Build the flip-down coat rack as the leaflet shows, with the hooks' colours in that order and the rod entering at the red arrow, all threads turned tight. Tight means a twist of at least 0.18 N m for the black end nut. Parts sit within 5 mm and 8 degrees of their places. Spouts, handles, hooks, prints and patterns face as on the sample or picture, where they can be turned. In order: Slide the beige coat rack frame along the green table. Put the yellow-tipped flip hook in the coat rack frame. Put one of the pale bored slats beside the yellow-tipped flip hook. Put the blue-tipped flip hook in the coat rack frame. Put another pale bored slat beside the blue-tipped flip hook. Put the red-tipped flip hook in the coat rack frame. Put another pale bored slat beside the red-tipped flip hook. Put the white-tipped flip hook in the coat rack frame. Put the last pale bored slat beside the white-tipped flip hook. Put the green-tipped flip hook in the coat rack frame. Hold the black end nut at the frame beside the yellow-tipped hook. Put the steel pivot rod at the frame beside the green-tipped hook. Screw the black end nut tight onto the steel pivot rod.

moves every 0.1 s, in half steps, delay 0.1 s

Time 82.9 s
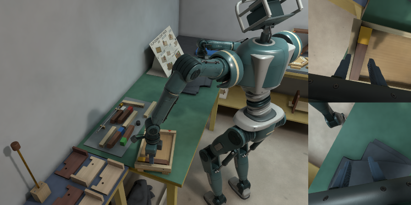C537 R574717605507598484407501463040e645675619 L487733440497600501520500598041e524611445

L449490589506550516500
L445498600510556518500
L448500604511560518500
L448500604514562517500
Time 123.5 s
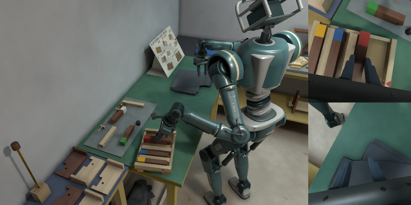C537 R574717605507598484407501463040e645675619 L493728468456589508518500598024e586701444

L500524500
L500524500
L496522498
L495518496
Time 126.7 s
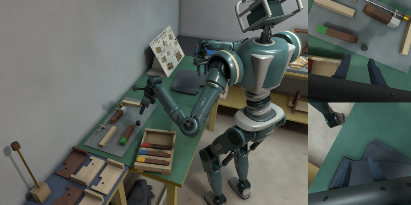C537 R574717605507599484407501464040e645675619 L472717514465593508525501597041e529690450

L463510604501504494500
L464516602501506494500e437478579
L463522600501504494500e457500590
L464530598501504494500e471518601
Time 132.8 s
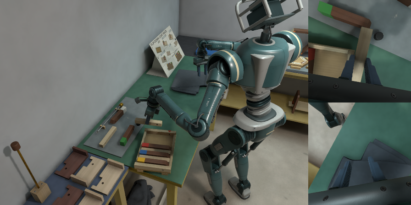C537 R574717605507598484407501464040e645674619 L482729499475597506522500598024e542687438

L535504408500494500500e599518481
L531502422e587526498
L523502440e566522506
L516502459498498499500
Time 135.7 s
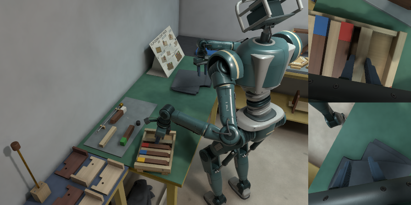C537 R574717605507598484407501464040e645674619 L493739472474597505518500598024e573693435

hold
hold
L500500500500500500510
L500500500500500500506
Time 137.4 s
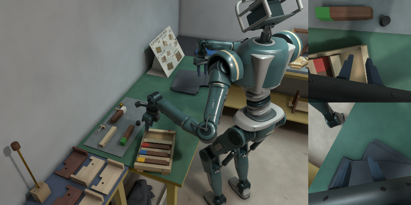C537 R574717605507599484407501463040e645674619 L481731493483598511559501581030e545687437

L444498584495562496500
L441498581495562498500e401456558
L442498575495558498500
L444498569496554498500
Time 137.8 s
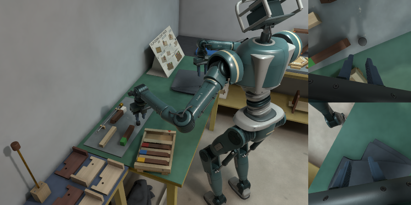C537 R574717605507599484407501463040e645675619 L469731512493599513589500546030e521678448

L449496558496546498500e434442562
L456496544496536500500e455464556
L460498535497530501500e473504554
L463502534498530499500e484532559
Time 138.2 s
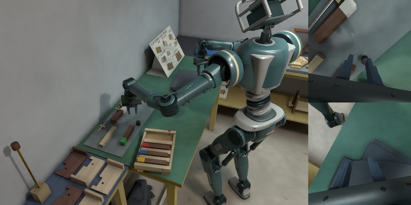C537 R574717605507599484407501464040e645675619 L458730524499600510599500512030e506666461

L458502540497536501500
L451500546497540501500
L448498547496542500500
L448498547495542502500
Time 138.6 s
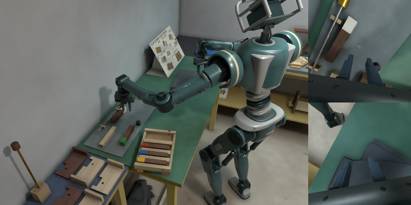C537 R574717605507599484407501463040e645675619 L448730532501600507599500486030e502673477

L450498543497540503500
L461500533498532504500
L475498521499520502500
L489498510499510502500
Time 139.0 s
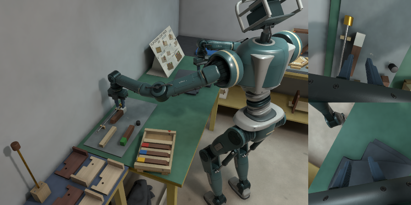C537 R574717605507599484407501463040e645675619 L438730541502600504591500458030e499673497

hold
hold
L498500499
hold
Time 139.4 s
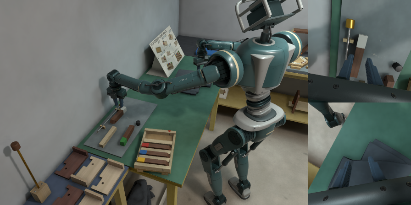C537 R574717605507598484407501463040e645675619 L436730543502600503589500454030e499672500

L498504499500498500506
L496516494
L493528486500500500500
L489542480
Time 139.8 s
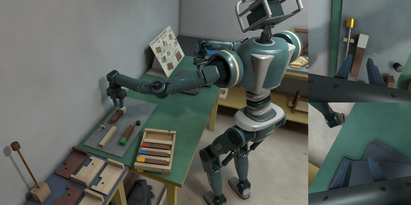C537 R574717605507598484407501464040e645675619 L436731542502600503589500455036e499672501

L488550479
L491542485
L496528494
L500514500
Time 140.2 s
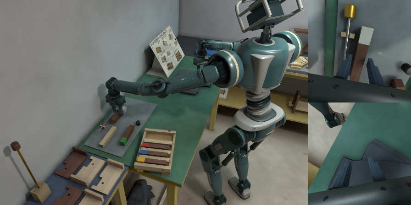C537 R574717605507598484407501463040e645675619 L434740538502600503589500454036e500673504

L500504500
hold
hold
hold
L500500500500500500464
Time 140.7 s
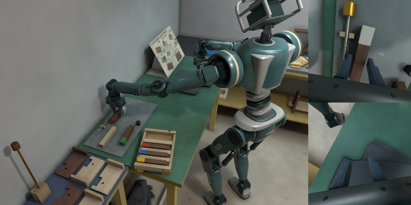C537 R574717605507598484407501464040e645675619 L434742538502600503589500454036e500673505

hold
hold
hold
hold
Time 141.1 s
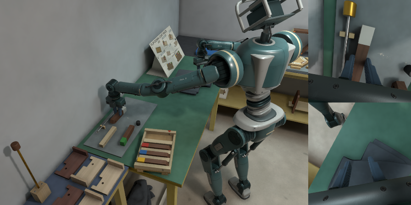C537 R574717605507598484407501464040e645675619 L434742538502600503589500454024e500673505

L500490500
L500476500
L500454500
L502432501500498500500
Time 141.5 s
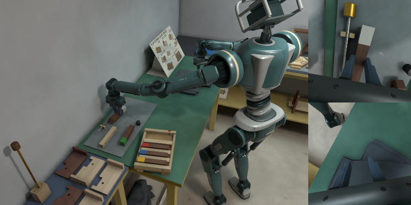C537 R574717605507598484407501464040e645675619 L434740538501600503589500454024e499673503

L508426502500482500500
L518432504501458498500e499496464
L526450501501442498500
L531470494500436500500
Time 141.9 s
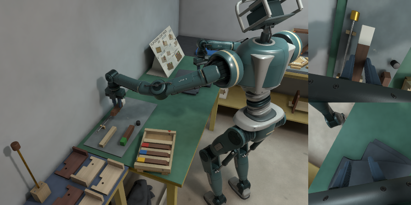C537 R574717605507598484407501464040e645674619 L435725538501600503595500468024e498671496

L539486483498434499500
L547492469501434498500
L552494458500436500500
L554496450500440500500e510448401
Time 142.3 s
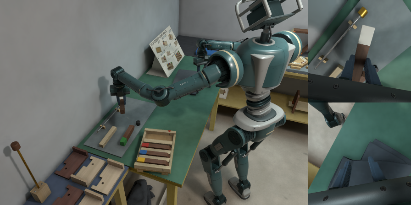C537 R574717605507598484407501463040e645674619 L444721535499600503599500517024e500672482

L552500449500446500500e506400406
L547500455501456498500e502360433
L542502466501466498500e502340472
L537504466501470498500e505344502
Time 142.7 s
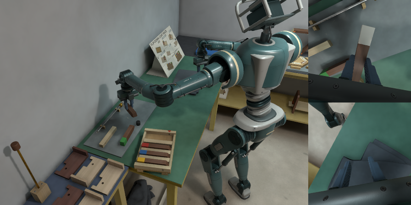C537 R574717605507598484407501463040e645675619 L455721523498600503584501554024e502652463

L541504453500464500500e516364509
L553506432502456501500e528384502
L562508416502452501500e536404494
L565510411500454500500e537420495
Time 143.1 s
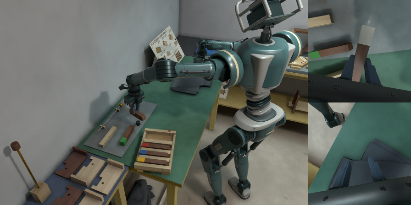C537 R574717605507598484407501464040e645674619 L465722513497600502567500575024e505622464

L564512413498458499500e534436498
L564514413498460499500e531448499
L559512419501464498500e527458499
L552512429500470500500e522468501
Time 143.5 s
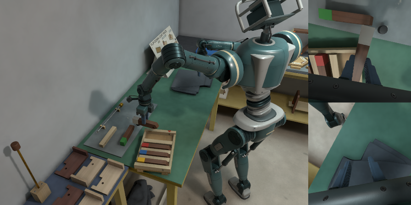C537 R574717605507598484407501463040e645675619 L480725494496600501538500592024e513607463

L541510444500476500500e514478502
L529506460498482499500e508488502
L518504475498490499500e504494502
L507502490500496500500e502498501
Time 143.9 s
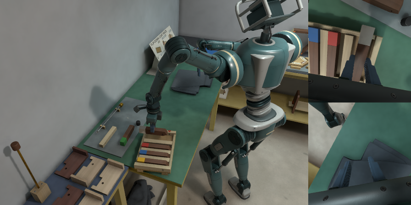C537 R574717605507598484407501463040e645675619 L489727482496600501520500598024e516602464

hold
hold
L523512493499500497500
L543524489
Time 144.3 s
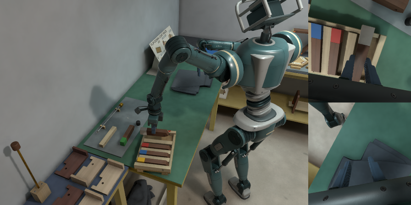C537 R574717605507598484407501463040e645675619 L490727480496600501518500598024e516602464

L533526491
L510524498
L500526500
L500524500
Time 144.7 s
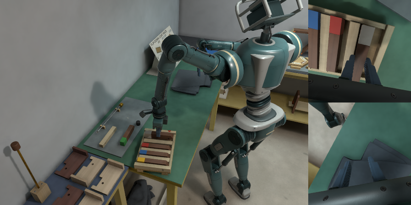C537 R574717605507598484407501464040e645675619 L496732479498600500518500598024e513603469

L498522499500502500500
L493518497
L492512490500500500500
L495504482
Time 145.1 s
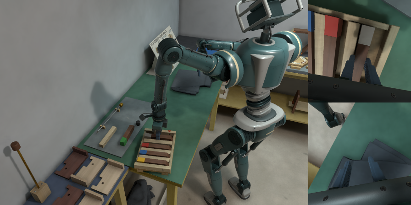C537 R574717605507598484407501464040e645675619 L496737478498600500519500598024e509607471

L497500479
L496502480
L497502488
L499504493
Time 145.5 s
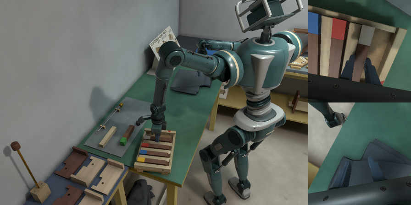C537 R574717605507598484407501464040e645675619 L495738475497600501519500598024e510609466

L501504498
hold
hold
L500500500500500500500
